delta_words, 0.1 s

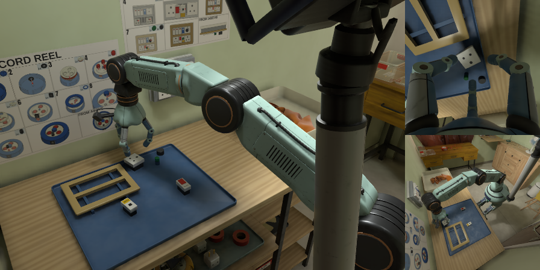R -211 582 880, -2 100 2, 19 -2 98, 64, tips 0 -40 147, 35 20 147, -35 20 147. Base. Camera 663, 1 53 85, 100 -1 0

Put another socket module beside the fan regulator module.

R left 2 down 16 near 2 tipnear 1 tipright 1 open 1i500501500m499501500
